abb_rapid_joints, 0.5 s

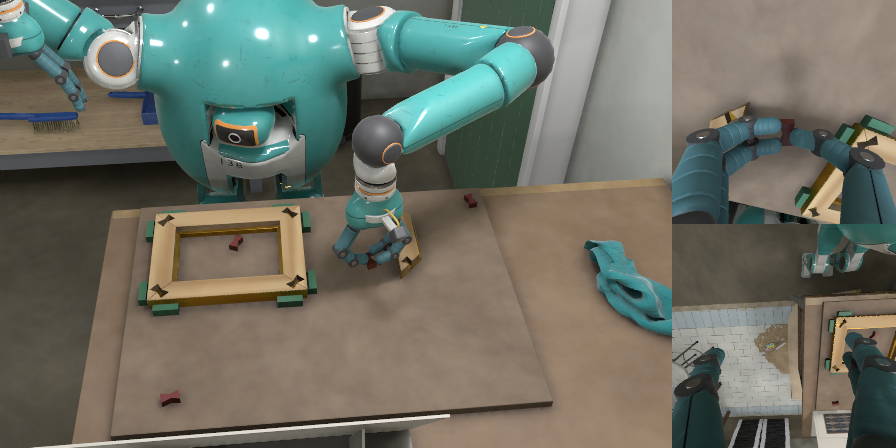R joints 56 134 2 115 -37 102 126, 291 -330 270, 0 0 -100, 0 100 0, 126, tips 0 -75 146, 12 74 147, -12 74 147. L joints 122 71 -86 108 -74 84 -10, 484 180 65, 0 -1 -100, 31 -95 1, 7, tips 0 14 130, 12 -11 131, -12 -9 131. Torso joints 406. Base. Camera 1339 38 950, -73 7 -68, 10 100 0
T_ROB_R: MoveAbsJ [56.5,134.0,1.9,115.4,-37.3,102.2,126.0], vmax, fine, tool0;
T_ROB_R: g_MoveTo 126.1;
T_ROB_R: Set_thumb [0.0,-74.9,145.6];
T_ROB_R: Set_index [11.5,73.6,146.7];
T_ROB_R: Set_middle [-11.5,73.6,146.7];
T_ROB_L: MoveAbsJ [122.2,70.8,-86.5,107.7,-73.8,84.3,-9.9], vmax, fine, tool0;
T_ROB_L: g_MoveTo 7.4;
T_ROB_L: Set_thumb [0.0,14.4,130.1];
T_ROB_L: Set_index [11.5,-10.8,130.9];
T_ROB_L: Set_middle [-11.5,-9.4,130.8];
Set_torso [405.8];
Set_base [0.0,0.0,0.0];

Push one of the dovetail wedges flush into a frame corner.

T_ROB_R: MoveAbsJ [56.4,134.0,1.9,115.5,-37.3,102.2,126.0], vmax, fine, tool0;
T_ROB_L: MoveAbsJ [127.0,66.1,-87.2,124.9,-72.9,78.9,26.0], vmax, fine, tool0;
T_ROB_L: g_MoveTo 0.0;
T_ROB_L: Set_thumb [0.0,8.0,126.2];
T_ROB_L: Set_index [11.5,-5.1,128.3];
T_ROB_L: Set_middle [-11.5,-4.7,128.4];
Set_base [0.0,0.1,0.0];
